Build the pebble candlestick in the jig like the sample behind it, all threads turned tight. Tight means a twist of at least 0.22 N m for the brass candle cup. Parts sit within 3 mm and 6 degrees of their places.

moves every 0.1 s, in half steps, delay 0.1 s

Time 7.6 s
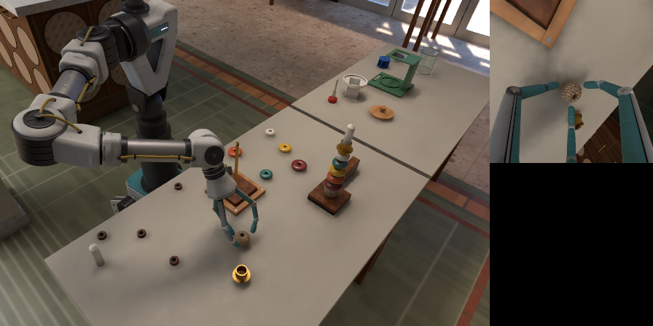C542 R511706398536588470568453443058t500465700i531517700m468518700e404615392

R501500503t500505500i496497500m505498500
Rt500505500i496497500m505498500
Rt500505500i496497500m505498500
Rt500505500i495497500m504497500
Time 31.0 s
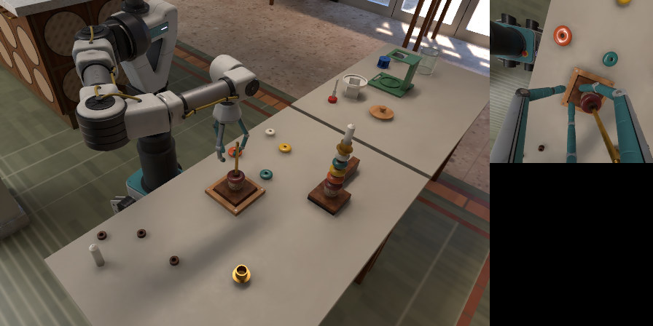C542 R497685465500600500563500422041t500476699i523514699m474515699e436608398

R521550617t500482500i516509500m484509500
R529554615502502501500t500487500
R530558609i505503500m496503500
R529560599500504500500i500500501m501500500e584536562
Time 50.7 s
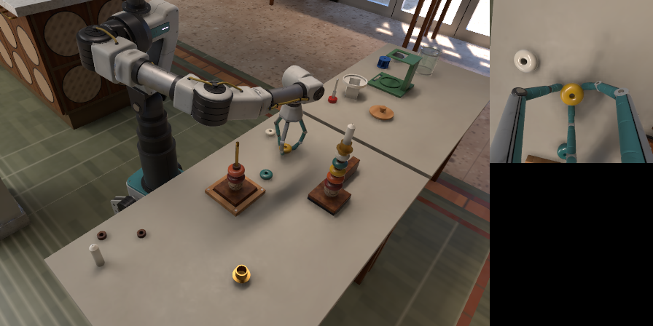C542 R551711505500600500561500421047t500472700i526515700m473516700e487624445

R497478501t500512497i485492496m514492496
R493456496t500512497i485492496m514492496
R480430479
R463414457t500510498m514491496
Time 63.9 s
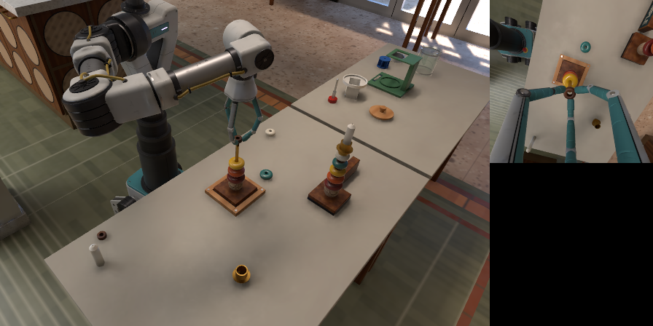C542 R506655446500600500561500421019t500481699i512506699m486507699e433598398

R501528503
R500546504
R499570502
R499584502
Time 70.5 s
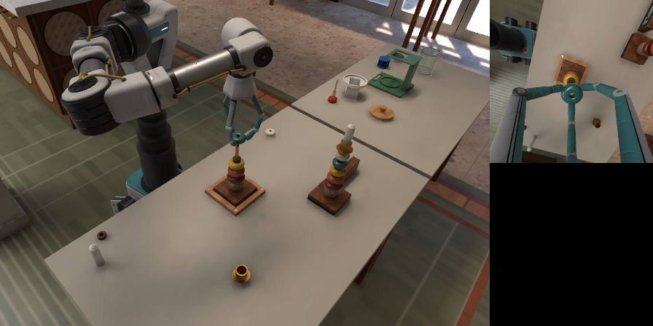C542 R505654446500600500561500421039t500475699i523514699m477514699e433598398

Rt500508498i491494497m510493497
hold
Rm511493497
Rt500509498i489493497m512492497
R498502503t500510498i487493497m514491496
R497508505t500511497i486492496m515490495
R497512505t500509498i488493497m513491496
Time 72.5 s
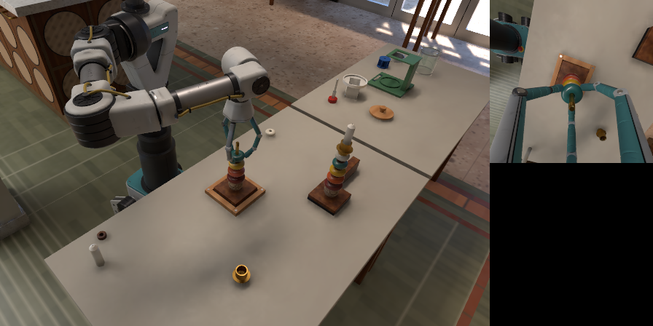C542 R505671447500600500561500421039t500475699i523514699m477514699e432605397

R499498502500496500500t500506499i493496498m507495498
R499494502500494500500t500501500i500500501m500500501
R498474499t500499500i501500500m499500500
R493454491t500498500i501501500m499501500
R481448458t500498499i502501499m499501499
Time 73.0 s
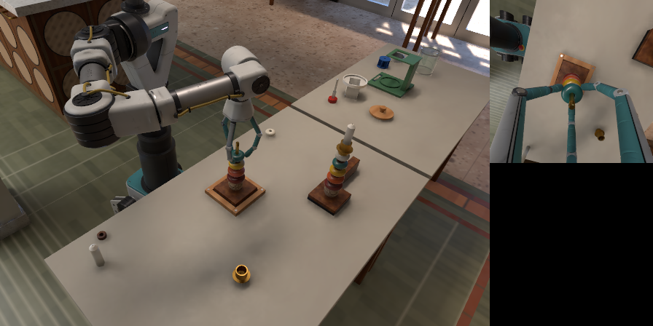C542 R505670446500600500563500422043t500473699i525515700m476515700e432605397

R463458426t500498500m497502500
R438482405500502500500t500495500i503502500m496502500
R419504402500504500500i502501500e379510477
R399524419500508500500
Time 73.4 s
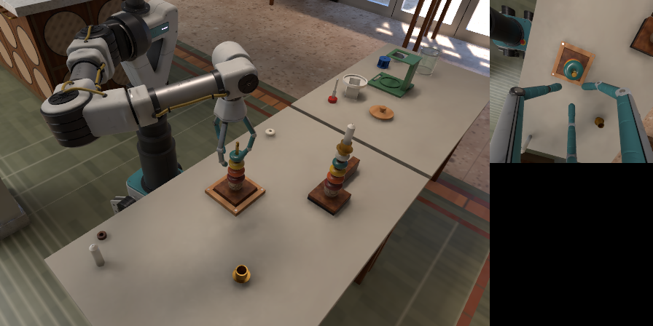C542 R498664434500600500563500422050t500469699i527516699m473516700e422603395

R389536436500510500500t500499500m499500500
R383544451499510502500
R381548457499510502500
R379550460499512502500
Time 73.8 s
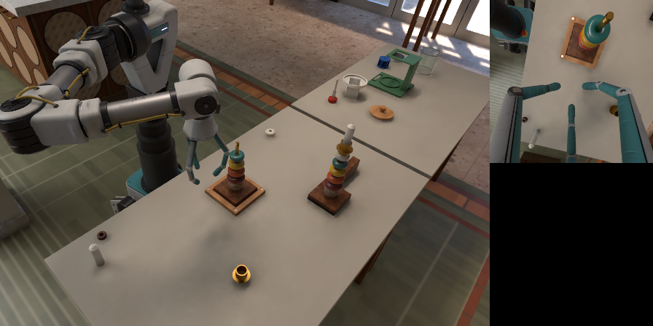C542 R480670422500600500559500419052t500468699i528516699m472517700e399607392

R379550460499512502500
R378550462499512502500
R379550460500510500500
R379550460500510500500
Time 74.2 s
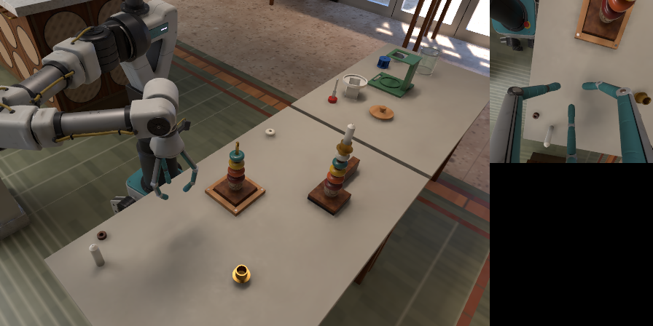C542 R459679415500600500553500415052t500468699i528516699m472517700e376611396

R379550460500512500500
R379548460499512502500
R379550460499512502500e380502575
R380550459499510502500
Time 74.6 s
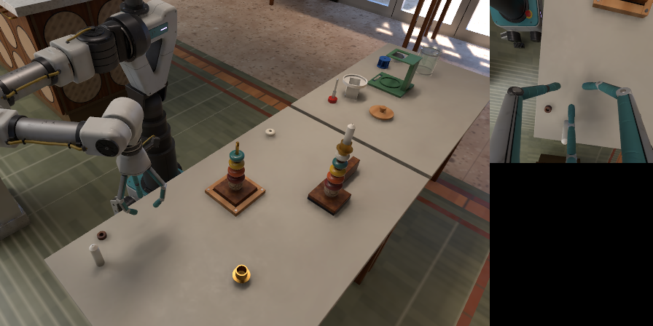C542 R439688408500600500547500412052t500468699i528516699m472517700e352612406

R380550459500512500500
R384552461500512500500
R391554465500510500500e424494576
R419556475e453498551
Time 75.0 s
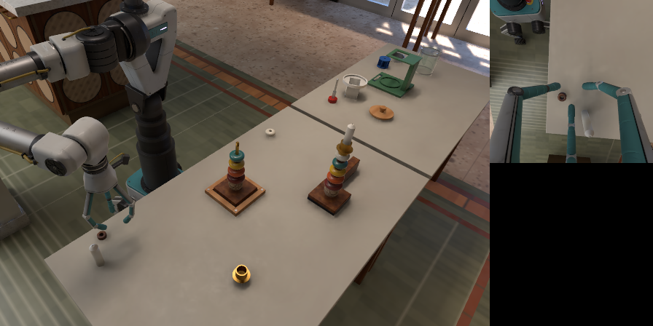C542 R419697400500600500541500409052t500468699i528516699m472517700e334612420

R453552486499504502500e478504524
R481536496e494502506
R496518500
hold
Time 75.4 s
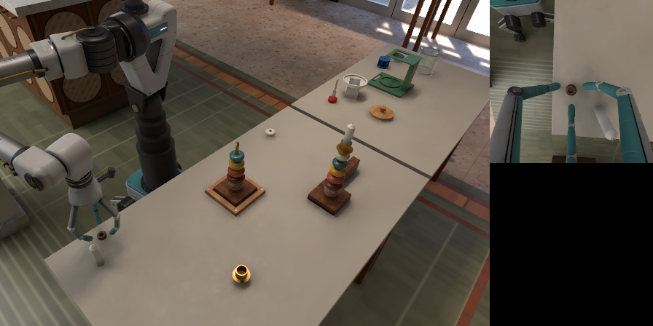C542 R410706398500600500539501408052t500468699i528516699m472517700e329612426

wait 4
R501496503
hold
hold
R502504501t500504500i497498500m504497500
R502512501
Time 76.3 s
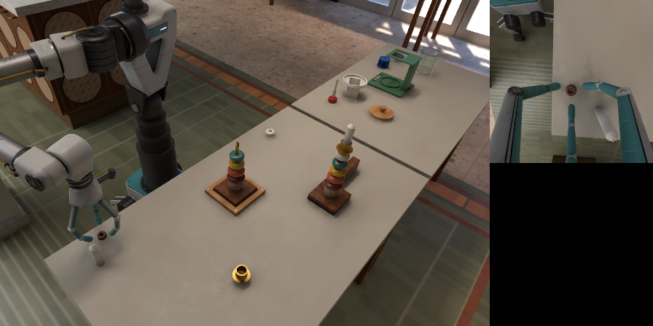C542 R410706397499600500539500408052t500468699i528516699m472517700e329611426

R501520503t500504500i497498500m505497500
R501522503t500504500i497498500m505497500
R500516504t500504500i497498500m505498500
R501508503t500504501i497498501m505498500
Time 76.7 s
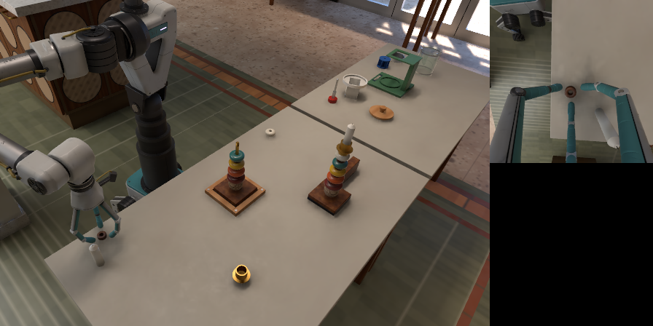C542 R410709397499600500539500408042t500473699i524514699m477513700e330611425

R501502503t500504501i497498501m505497500
Rt500505500i496498500m504497500
Rt500506500i495497500m504497500
Rt500506500i495497500m504497500
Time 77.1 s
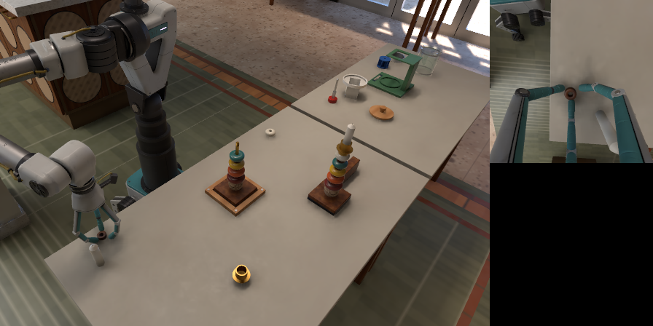C542 R411711397499600500539500408030t500478700i520512700m483510700e330611424

Rt500506500i496497500m505497500
Rt500502500i495497500m501500500
Rt500505498i495497498m505497498
R499494502t500509497i489494496m511494496
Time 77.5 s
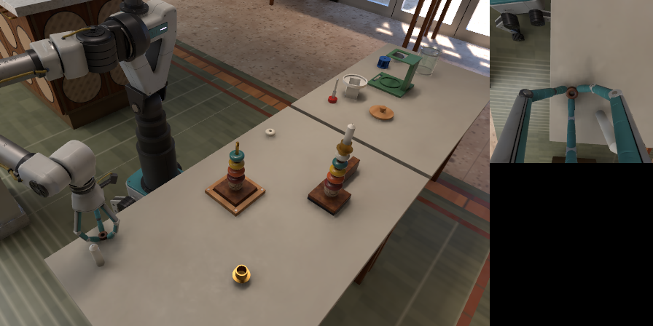C542 R411711397499600500539500408022t500483700i517510700m486508700e330611424

R502476504t500510496i488493495m514492494
R509454508500498500500t500507497i490495496m511493495
R536436522498494499500m511493496
R565428536500492500500t500507498
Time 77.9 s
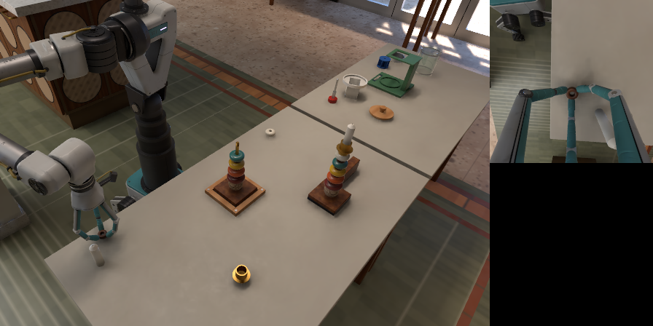C542 R411708398500600500539500408020t500484699i516509699m486508699e330611425

R592428548500492500500e553512446
R604430555500492500500
R609434559500492500500
R608434560500492500500
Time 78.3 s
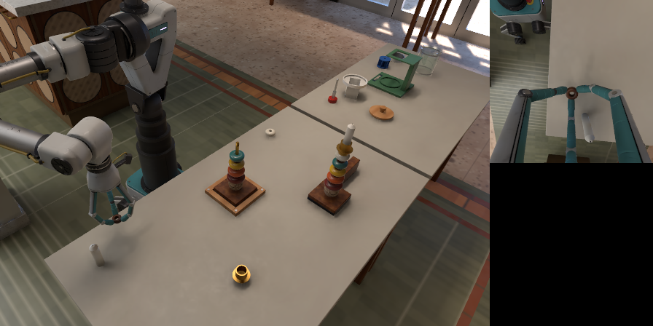C542 R424696404500600500543500410020t500484699i516509699m486508699e337612417

R610434561500492500500
R609436559500492500500
R609436559501492498500
R609436559501492498500
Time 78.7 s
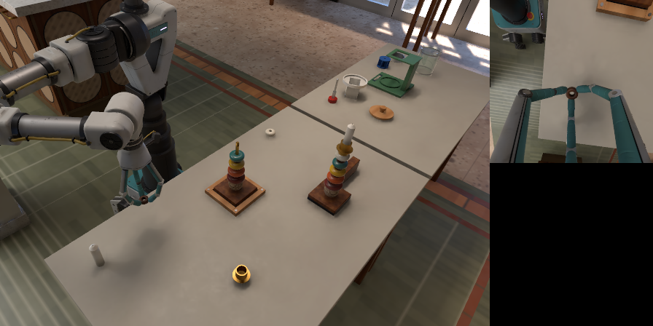C542 R443685414500600500547500412020t500484699i516509699m486508699e355612404

R608434560500492500500
R608434560500492500500e636478460
R610436561500490500500i490497497e635472469
R609436559500492500500
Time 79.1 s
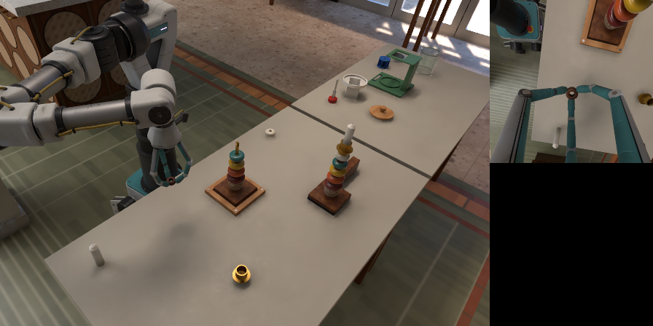C542 R461675423500600500552500414020t500484699i516509699m486508699e379610395

R608436560500492500500
R608436560500492500500
R608436560501492498500i491494497m513493495
R609436559501492498500e625464517
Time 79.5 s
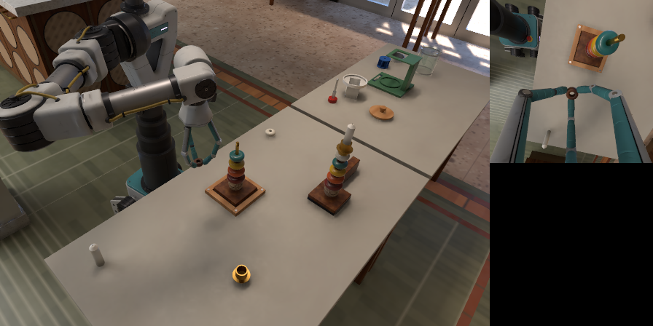C542 R480664433499600500556500417020t500484699i515510699m486508700e404605392

R608436557501492498500i490494497m514493495
R602442556498492499500t500508498
R580468546498494499500i489495496
R553494532i488495496
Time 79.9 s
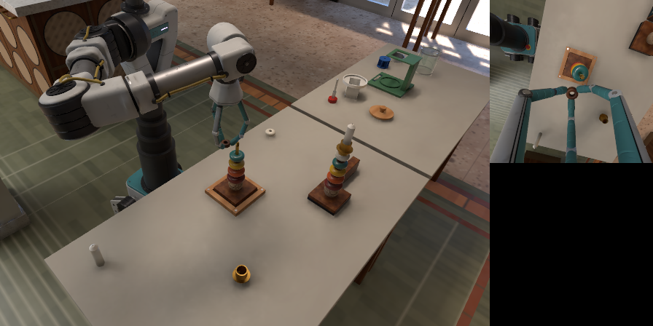C542 R499654442499600500560501420020t500484699i516509699m486508699e426598396

R526508515501498498500i488494496
R509508508m514492495
Rt500509498i488494496
Rm515492494
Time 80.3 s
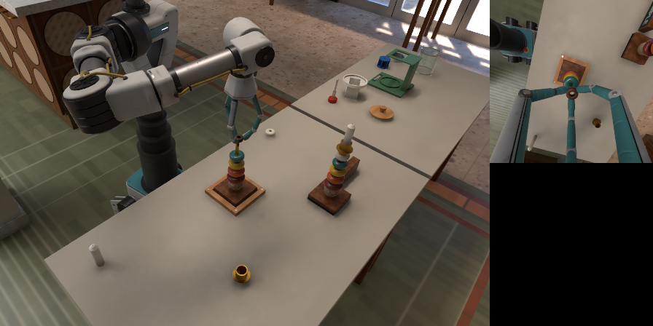C542 R506654446499600500561501421020t500484699i515510699m486508699e433597399

R499498502t500509497i487494496
Rm516491494
Ri486493495
hold
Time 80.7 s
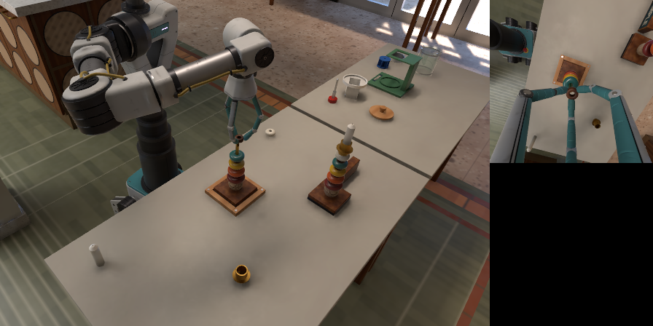C542 R506654446500600500561500421020t500485699i515510699m486508699e433598398

R498498503
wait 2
R495500504
R493500503
R493504503
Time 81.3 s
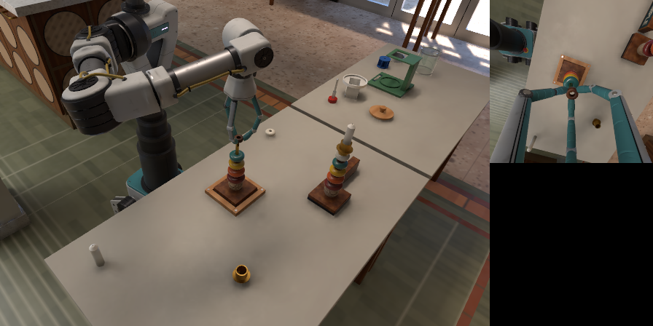C542 R506654446500600500561500421020t500485699i515510699m486508699e433598398

R495506504
R498512503
R500514504
R501522503
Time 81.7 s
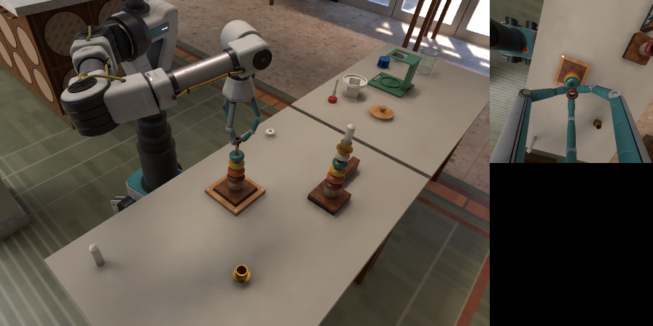C542 R505656446500600500561500421020t500485699i515510699m486508699e432598398

R501530503
R499542502
R498546503
R498544503
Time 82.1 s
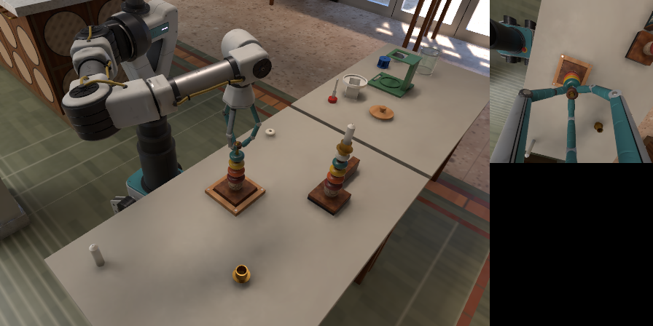C542 R505661446500600500561500421020t500485699i515510699m486508699e432601398

R500532504
R501518503
hold
hold
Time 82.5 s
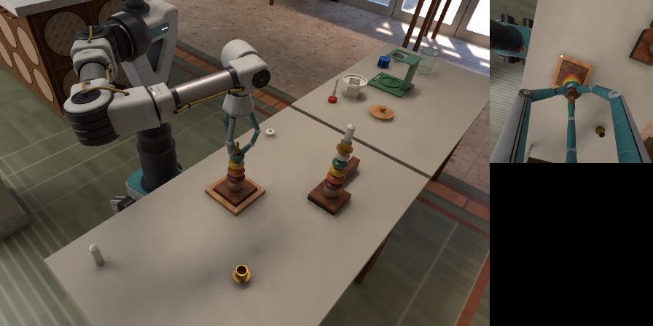C542 R505667446500600500561500421020t500485699i515510699m486508699e432604397

hold
R498500503500496500500t500504499i493497498m508496497
R501496503500494500500t500501500i500500501m500500501e494492499
R504478505t500499500i501500500m499500500e497484501
R516460505t500498500i501501500m499501500e512476507
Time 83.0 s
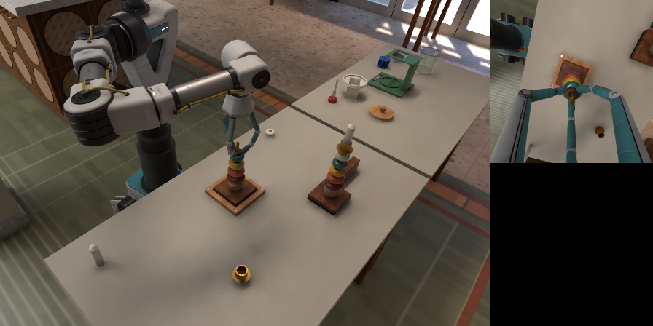C542 R505667446500600500562500422021t500484699i516510699m486508699e432604397

R549456515t500498499i502501499m499501499e547484519
R583468529t500498500i503502500m499501500e577486532
R601494553t500491500i508504500m493504500
R596516576t500486500i512506500m488507500
